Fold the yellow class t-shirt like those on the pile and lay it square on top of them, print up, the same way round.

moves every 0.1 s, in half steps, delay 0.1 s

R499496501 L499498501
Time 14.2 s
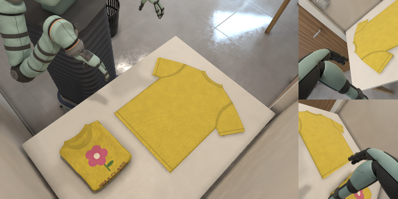C560 R462682385500600500589500455081t513490603i518589604m503590605e391691391 L515682467500600500411500545080t513510603i518411604m503410605e511669544

B502501495
R499498501 B507504482
B514507465
B520509451
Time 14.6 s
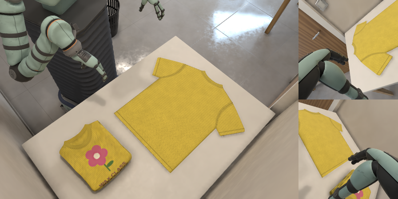C560 R460682383500600500587500451081t513490603i518589604m503590605e390691392 L515682463500600500413500549080t513510603i518411604m503410605e514669542

L507500501 B524511441
B526512436
B526512436
B523511441
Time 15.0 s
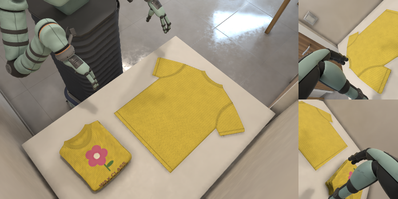C560 R454682376500600500577500436081t513490603i518589604m503590605e385691397 L523683445500600500423500564080t513510603i518411604m503410605e533669523

B519509451
B513507466
B506504483
hold
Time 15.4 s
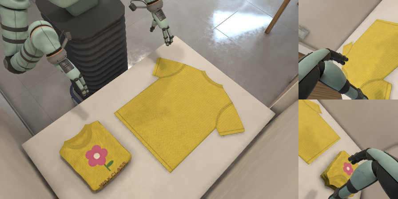C560 R447683371500600500568500427081t513490603i518589604m503590605e381691402 L524683431499600500432500573080t513510603i518411604m503410605e547669505

hold
hold
hold
hold
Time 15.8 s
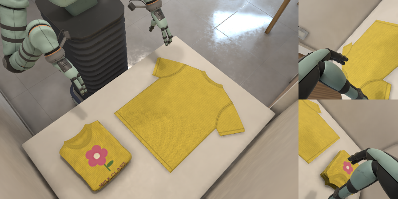C560 R446682372500600500568500427081t513490603i518589604m503590605e381691402 L523682431500600500432500573080t513510603i518411604m503410605e547669504

hold
hold
hold
R520516502500492500500t500501500i500499500m500499500 L505516513500502500500t500499500i500501500m500501500
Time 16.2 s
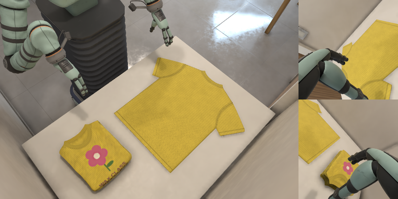C560 R447682372500600500568500427081t513490603i518589604m503590605e381691402 L524683431500600500432500573080t513510603i518411604m503410605e547669504

R545536501500484500500t500504501i500498501 L511536521t500496501i500503501
R552540502500482500500t500514503i500491502m500495500 L514542524500502500500t500486504i500509503m500506501
R552540502499482499500t500505501i500495501 L514542524499504499500t500495501i500505501m500505500
R548542501499482499500m500495500 L512540522499504499500m500505500
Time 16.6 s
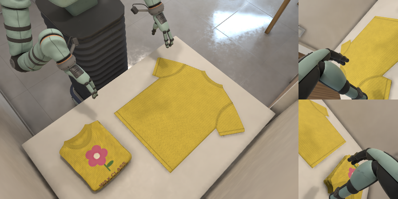C560 R456690372500600501575501434076t513497605i518584606m503587605e386694405 L526690435500600500433500574076t513503605i518416606m503414606e546672511

R544540503499482499500t500503500i500499500m500499500 L511540521500504500500t500500499i500501499m500504499
R540540501499482499500t500515501i500491501m500496500 L509540519i500499500m500501500
R538540500500482500500t500502500i500497500m500495500 L511540518500502500500t500490501i500506501m500503500
R538540500500482500500t500500499i500498499 L509540517500504500500t500497500i500504500m500504500
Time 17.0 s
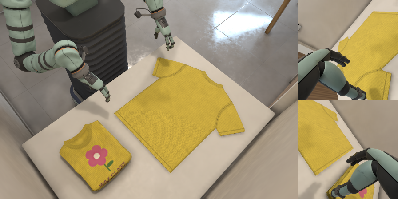C560 R466700371499600500584500445063t513505606i518578606m503583605e388695407 L529700439500600500435500576071t513502605i518418606m504418605e545674521

R535538500499480499500t500496499i500503499m500499500 L509540517t500496500i500502499m500505500
R531538502500480497500t501510500i500494500m500496500 L508538515500502500500i500500499m500505500
R528538502500482497500t500501500i500497500m500495500 L506538514500504500500t500498499i500502499m500505500
R525538499500482500500t500502500i500496500 L505538513t500498500i500504500m500504500
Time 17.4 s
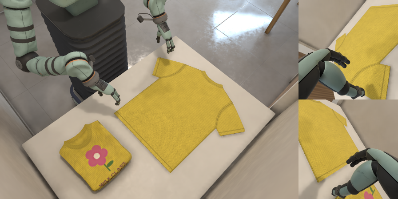C560 R474709371500600500591500458058t513506605i518576606m504578605e390695406 L531709442500600500437500578061t513497605i518422605m504423605e543675529

R523538499500484500500t500500499i500497499m500495500 L503538511499502499500t500497500i500505500m500504500
R520536499500488497500t500503500i500498500m500499500 L505538510t500497500i500503500m500501500
R518536501500492497500t500513499i500492500m500496500e512504508 L505536510t500489500i500507500m500503500
R516536501500492500500t500502500i500498500e514504508 L503536508t500497500i500503500m500503500
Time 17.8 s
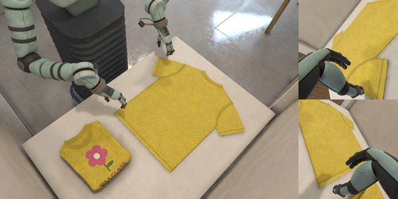C560 R479718371500600500595500468053t513508605i518572605m504574605e392694405 L533718444500600500438500578054t513493605i518427605m504427605e541676533

R516536501500494500500t500505500i500495500m500496500 L503536508t500493500i500506500m500504500
R516536501500494500500t500497500i500500499m500497500 L502534507t500501500i500501500m500502500
R514534500500494500500t500499500i500498500 L502536507t500497500i500503500
R511534500499494499500t500501500i500498500 L502536507t500491499i500506500m500503500
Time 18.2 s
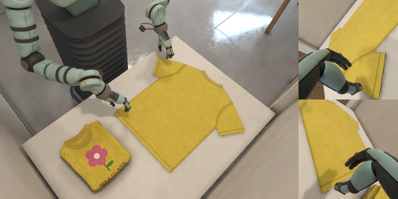C560 R483727371500600500596500474044t513512605i518568605m504570605e395695406 L534727445500600500438500578044t513488605i518432605m504430605e540677536

R510534501499494499500t500507499i500495500m500498500 L500534506t500499500i500502500m500504500
R507534501500494500500t500500499i500499500m500499500 L499534504t500496500i500504500m500503500
R506530500500494500500t500506499i500495500m500496500 L499532504t500504500i500499500m500502500
R503518500t500498500i500501500m500497500 L499518501
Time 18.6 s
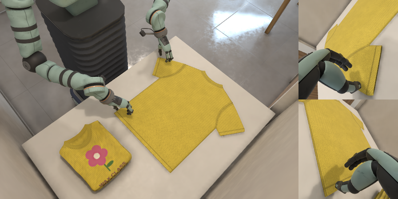C560 R485735371500600500598500478039t513515604i518565605m504568605e397695406 L534735446500600500438500578036t513484605i518436605m504433605e537679537

Rm500498500 L499502501500502500500
hold
L499496501500500500500
hold
hold
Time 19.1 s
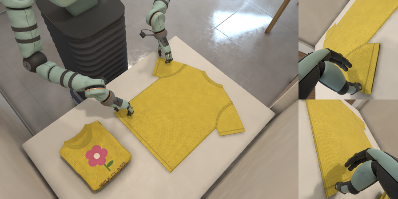C560 R485737371500600500598500479039t513514604i518565605m504566605e397695406 L534737446500600500438500579040t513487604i518435605m504434605e537679537

R497496500
R497494500 L497494500
hold
R499496501
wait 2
R499500501 L500500500
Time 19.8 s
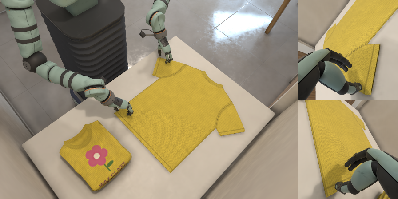C560 R485736371500600500598500479039t513514604i518565605m504566605e397695406 L534736446500600500438500579040t513487604i518435605m504434605e537679537

R499504501 L500504500e504498496
R499508501 L500508500e504498496
R499508501 L500508500
R499508501 L500508500
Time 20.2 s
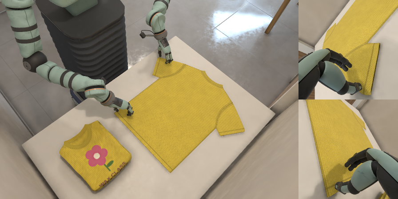C560 R485738371500600500598500479039t513514604i518565605m504566605e397695406 L534738446500600500438500579040t513487604i518435605m504434605e537679536

R497508500 L500508500
R497508500 L500508500
R499508501500498500500 L501508501
R499508501 L501508501
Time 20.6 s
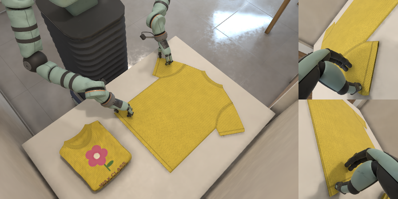C560 R485740371500600500598500479039t513514604i518565605m504566605e397695406 L534740446500600500438500579040t513487604i518435605m504434605e537680536

R499504501 L500504500
hold
hold
hold
R499500501 L499500501
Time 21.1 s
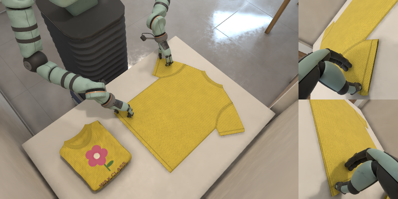C560 R485742371500600500598500480039t513514604i518565605m504566605e397695406 L535742446500600500438500579040t513487604i518435605m504434605e536680535

R500502500
R500502500 L499502501
R497502500 L497502500
L497502500
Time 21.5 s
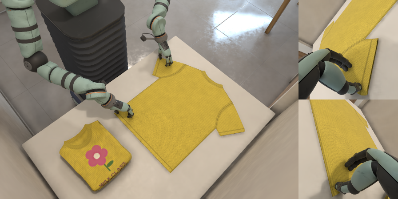C560 R485743371500600500598500480039t513514604i518565605m504566605e397695406 L535743446500600500438500579040t513487604i518435605m504434605e536680535

L499504501
R499500501 L499504501
hold
R500502500
Rt500499500
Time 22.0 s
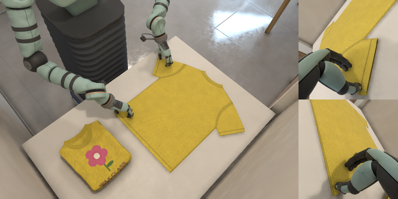C560 R485743371500600500598500480039t513514604i518565605m504565605e397695406 L535743446500600500438501579040t513487604i518435605m504434605e536680535

hold
Lt499500500
Ri500501501 Li500499500m499500500
Rt500499501
hold
Rm499501500 Li501499500
Rt500502500i500499500m499499500 Lt500498500i501501500m500501500
R500504500t500504499i500497499m500499500 L500504500t500495500i500503500
R503502500t500509499i500493499m500497500 L501504499t501487498i500508499m501504499
R503502500t501516497i500489498m501495499 L503502497t502477495i499514498m501507499
R503502500t502523494i500484496m500492498 L503502497t503470490i499520495m500511498
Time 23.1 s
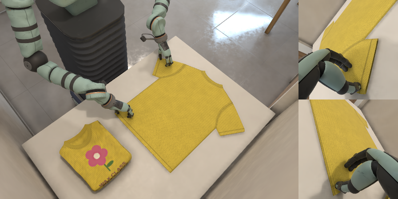C560 R486743371500600500598500480035t513516604i518563605m503564605e398695406 L535743446500600500438500579035t512484604i518437605m503435605e536680535

R503502500t502523493i500484496m500491498 L503502497t502477492i500517495m500510498
R503502500t501515495m500493499 L501502499t501489496i500510497m500508499
R503500500t500505499i500495499m500495500 L500500497t500497500i500506499
Rt500501500i499497500 L500502497t500500501i500504500m500501501
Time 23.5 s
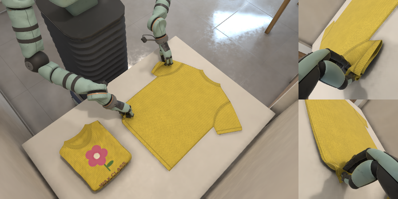C560 R487743370500600500598500480003t514536600i518549603m503555603e399695406 L536743445500600500438500579002t514463599i518449603m504447602e536681534

R503500500t500500501m500498501 L503502497t500501501i500503500
R504502498t500499501i500498500 L503502497t500501501m500500501
R504502498 L503502497
R504502498t500501500m500500501 L503502497
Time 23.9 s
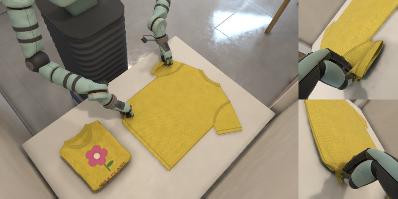C560 R487743370500600500598500480002t514535601i517547603m503551603e400695406 L536743444500600500438500579002t514465601i517452603m504449603e536681533

R504502498t500506498i500496499m500498500 L503504497t500492498i500505499m500502500
R504502498t501508497i499495499m500498500 L504502496t501488496i500507498m500503500
R506502500t502516493i499489496m500495499 L504502496t502481491i499512496m500506499
R506502500t502520490i499487494m500494498 L504504496t502479490i499514494m500506498
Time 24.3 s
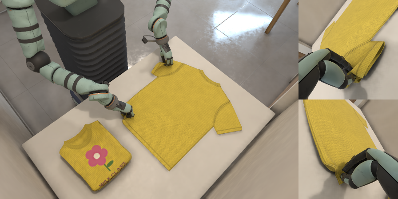C560 R488743370500600500598500480001t514534602i518546603m504550603e401695405 L537743443500600500438500579001t514465602i518453603m504451603e537681533

R506502500t503521490i499486494m500494498 L504504496t502479489m500506498
R504502498t503522489 Lt503478489i500515494
Ri501485494m501494498 L503502500i500516493m500506498
R501504499 Lt503477488
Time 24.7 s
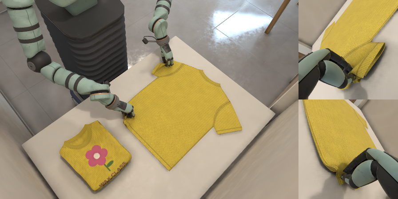C560 R489743370500600500598500480000t512535602i514546603m503547603e402695405 L537743442500600500438500579000t513465602i516453604m503453603e537681532

Rt504523489i503484493 L501504499i499517493
Rm500494498 Lt501476488m501505498
Rt504524488
Ri502483493 L500502500i498517492m501504498
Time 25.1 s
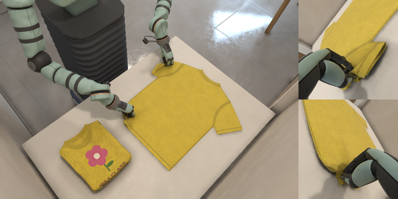C560 R490743370500600500598500480000t512535602i514546604m504547603e402695405 L537743442500600499438501579000t513465602i518453604m503456602e537681532

Rm500493497 Lt503476487i499518492m500505498
hold
Rt503525487i499483492
Rm500493497 Lt504475487
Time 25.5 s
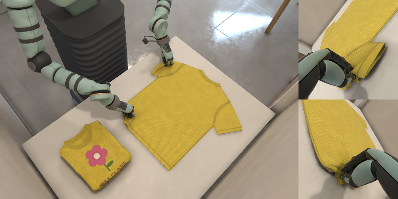C560 R490743370500600500598500480000t514534603i518545604m503546604e402695405 L537743442500600499438500579000t513465603i517453605m503457603e537681532

Rt503526487 Li500519491
Lm501505498
R497502503 L500500503
R496496504i498482491m501492496 L499496504503500500500
R493494507t503526486 L496492507t504474486m500506497
R489492509 L492490509
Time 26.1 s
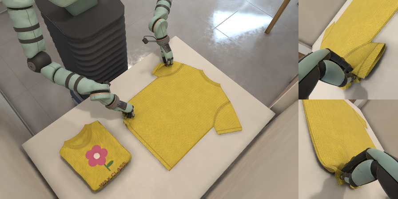C560 R490743370500600500598500480000t513534603i518545605m503546604e401695405 L537743442500600500439500579000t513464603i517453605m504457603e537681532

R486490512 L488490513
R485492516 L484492518
R480494522 L480494522i500520490
R475496526 L475496523
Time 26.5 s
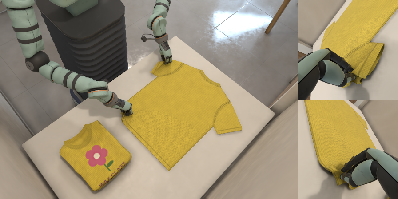C560 R487742372500600500598500480000t514534603i519545605m503546604e398696407 L535741445500600501438500579000t513464603i517453605m503457603e536680535

R473496529 L471496528
R470496532 L470496532
R469496534 L469496534
R469496534 L467496535e490498526
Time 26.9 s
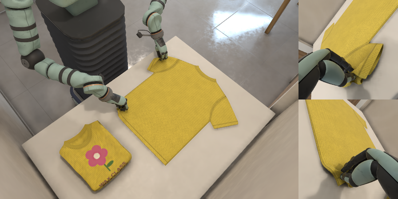C560 R482741379500600500598500479000t514534603i519545605m503546604e392697412 L529741451500600501438500579000t513464603i517453605m503457603e533681540

R469498534 L467496532
R471498531 L470496529
R473498526 L474498528
R475498523 L477498525
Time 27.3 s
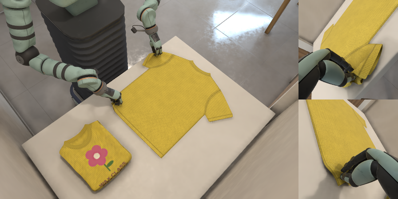C560 R475741386500600500598500480000t514534603i519545605m503546604e385698417 L523740458500600501438500579000t513464603i517453605m503457603e530681546

R481498520 L481498520
R485496516 L484498518
R488496513 L486498515
R489498512 L489498512
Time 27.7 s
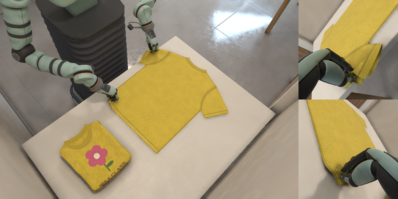C560 R471741390500600500598500480000t514534603i519545605m503546604e380698421 L519740463500600501438500579000t513464603i517453605m503457603e528681550

R492500506 L492498506
R496498502
hold
L500496500
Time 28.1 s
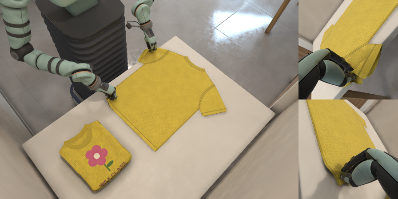C560 R469741392500600500598500480000t514534603i519545605m503546604e379698422 L517741464500600501438500579000t513464603i517453605m503457603e527681552

hold
hold
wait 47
R501492499503500503500 L504480496503500503500e515492492
R503486497506500505500 L510462490506500505500
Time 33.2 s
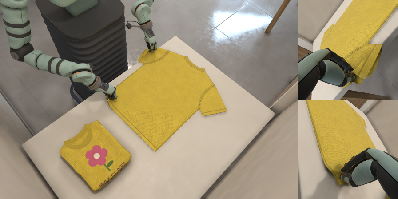C560 R469741392500600500598500480000t514534603i519545605m503546604e379698422 L517740464500600501438500579000t513464603i517453605m503457603e527681552

R505484494507500507500 L514458485507500507500
R507486493507500507500e522502488 L515458484507500507500
R508486491507500507500 L518458481507500507500
R507486493507500507500 L522460479507500507500
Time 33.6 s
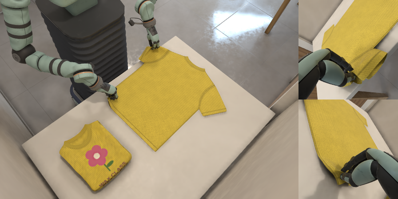C560 R470738391495600505598506480000t514534603i519545605m503546604e382698419 L520732461495600506439493579000t513464603i517453605m503457603e532679548

R508484491507500507500 L523462478507500507500
R508486488507502507500 L522464477507500507500
R509488487507500507500 L525468474507500507500
R511488488507500507500 L527470474507500507500
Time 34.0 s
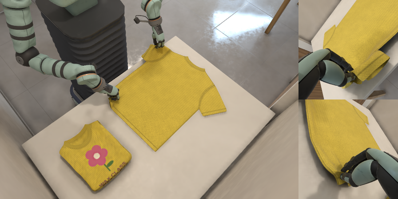C560 R472736389490599511597512480000t513535603i519545605m503545604e387698415 L525724457490599511439485578000t513464603i517453605m503457603e537677541

R511488488507500507500 L529472472507500507500
R511490488507500507500 L530476471507500507500
R511492488506500505500 L531480469506500505500
R511492488506500505500 L531482466506500505500
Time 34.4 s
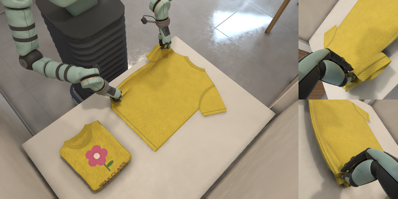C560 R475734386485597517596518481000t512536603i519545605m503545604e392696410 L531719450485597517441477577000t513464603i517453605m503457603e543674533

R511492488507500507500 L531488466507500507500
R512494487507500507500 L533492468507500507500
R514496485507500507500 L533496468506498505500
R512498487507500507500 L533498468506500505500
